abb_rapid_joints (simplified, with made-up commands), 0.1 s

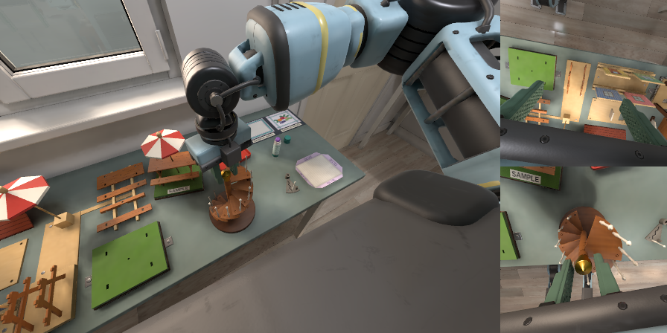R joints 137 28 -103 114 -76 80 70, 422 -87 196, 0 0 -100, 22 -97 0, 30. L joints 40 113 5 130 119 -88 38, 324 389 291, 0 0 -100, 0 100 0, 110. Torso joints 403. Base. Head -26 51. Camera 183 -33 522, 56 -27 -78, -43 -90 0
T_ROB_R: MoveAbsJ [136.8,28.3,-103.4,114.5,-75.6,79.6,69.8], v10, fine, tool0;
T_ROB_R: g_MoveTo 30.3;
T_ROB_L: MoveAbsJ [39.6,113.2,4.6,129.9,118.6,-88.5,38.0], v10, fine, tool0;
T_ROB_L: g_MoveTo 110.0;
Set_torso [403.3];
Set_base [0.0,0.0,0.0];
Set_head [-25.6,51.3];

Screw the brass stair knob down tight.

T_ROB_R: MoveAbsJ [135.4,28.7,-101.7,114.5,-76.4,81.0,42.4], v80, fine, tool0;
T_ROB_L: MoveAbsJ [39.7,113.2,4.7,129.9,118.7,-88.5,38.0], v10, fine, tool0;
Set_base [-0.1,-0.1,0.0];
